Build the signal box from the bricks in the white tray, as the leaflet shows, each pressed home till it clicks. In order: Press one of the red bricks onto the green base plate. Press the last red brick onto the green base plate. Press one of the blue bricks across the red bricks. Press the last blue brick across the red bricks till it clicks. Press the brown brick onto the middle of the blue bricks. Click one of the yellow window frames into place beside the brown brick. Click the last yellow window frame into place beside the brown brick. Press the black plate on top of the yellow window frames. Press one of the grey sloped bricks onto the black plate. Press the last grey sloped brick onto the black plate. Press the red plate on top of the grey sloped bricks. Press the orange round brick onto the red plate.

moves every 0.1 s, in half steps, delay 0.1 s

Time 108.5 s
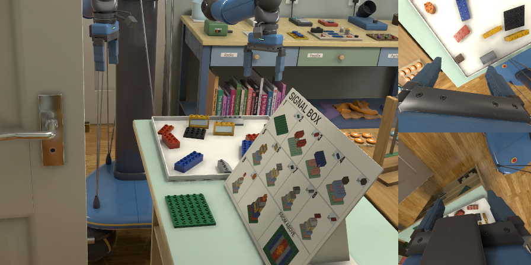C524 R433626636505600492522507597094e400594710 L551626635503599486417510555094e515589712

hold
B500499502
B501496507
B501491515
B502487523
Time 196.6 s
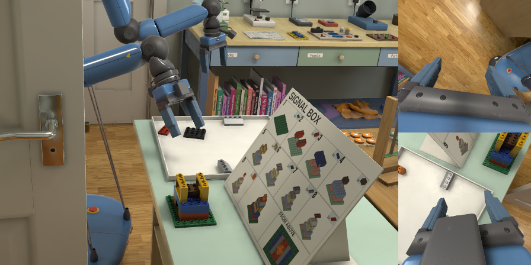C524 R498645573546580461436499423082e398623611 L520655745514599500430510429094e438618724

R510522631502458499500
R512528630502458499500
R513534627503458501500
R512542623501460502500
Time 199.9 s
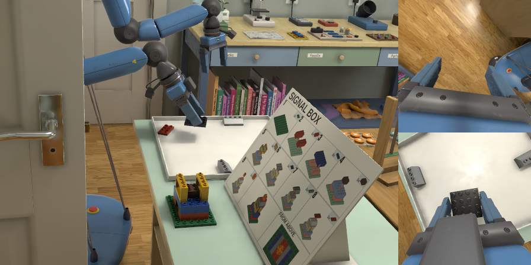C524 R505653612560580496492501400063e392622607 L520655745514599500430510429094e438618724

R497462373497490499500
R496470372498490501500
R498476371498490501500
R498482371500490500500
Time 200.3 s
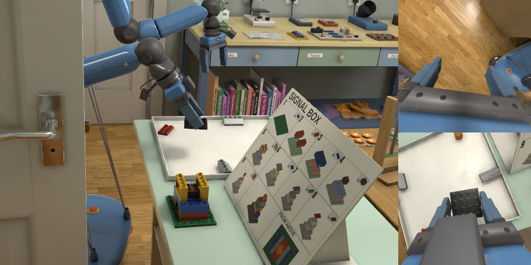C524 R504644584560580501501500400063e399623611 L520655745514599500430510429094e438618724

R497484369500488500500
R496488367498488501500
R496492367498490501500
R497496369498490501500
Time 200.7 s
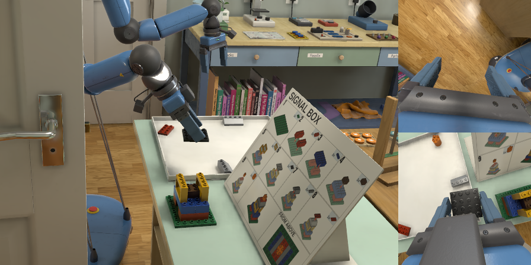C524 R504641555560580507510500401063e414622602 L520655745514599500430510429094e438618724

R496500372498490501500
R496506382500490500500
R495512399500492500500
R496518431498494501500
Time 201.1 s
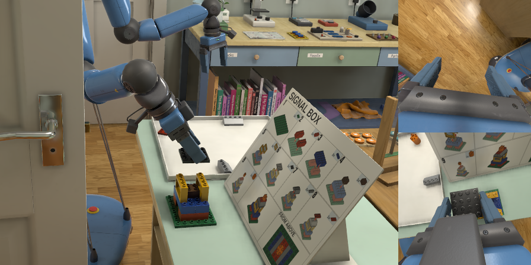C524 R503641527559580512519500402063e424617582 L520655745514599500430510429094e438618724

R500520462
R500516486
R501512497
hold
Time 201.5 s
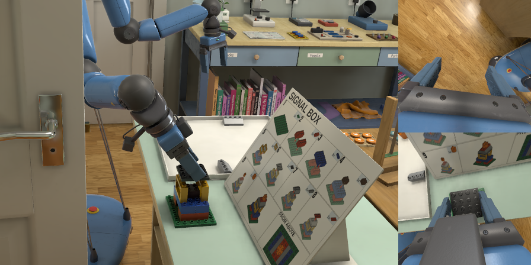C524 R503645516558580513522500402063e427614575 L520655745514599500430510429094e438618724

hold
hold
R499504503
R499508503
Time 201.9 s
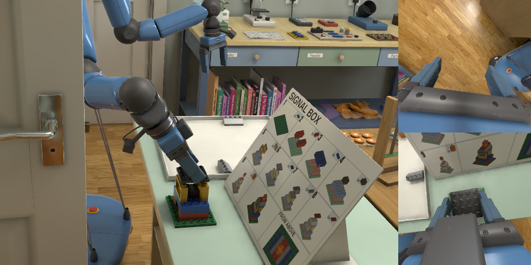C524 R503646516558580513522500402063e427614575 L520655745514599500430510429094e438618724

R500508500
R500506500
R500506500
R500508500
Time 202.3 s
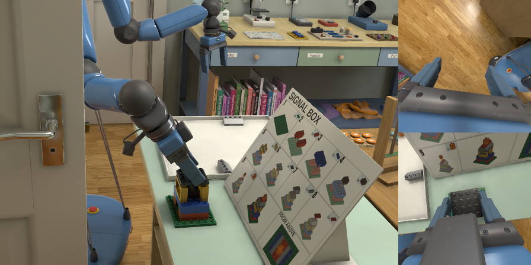C524 R503648517558580513522500402063e427614575 L520655745514599500430510429094e438618724

R500508500
R500514500501502502500
R500522500
R501528502502500503500
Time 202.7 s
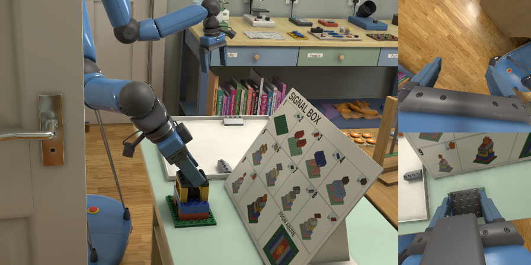C524 R503649516559580513521500402063e427614576 L520655745514599500430510429094e438618724

R501532502502500506500
R501540502
hold
hold
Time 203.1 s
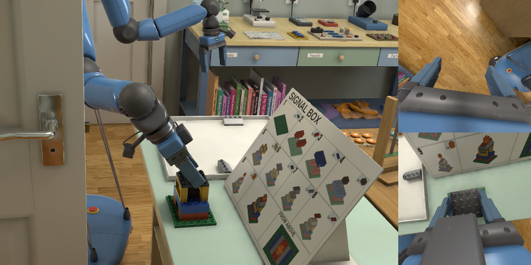C524 R503649516558580513521500402063e427614575 L520655746515599499430510429094e438618724

hold
hold
hold
R501522502502500503500
R500506500501500502511
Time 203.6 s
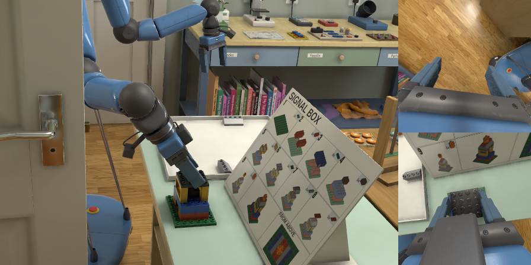C524 R503649516558580512521500402063e427614575 L520655746514599499430510429094e438618724

R500502500
hold
hold
hold
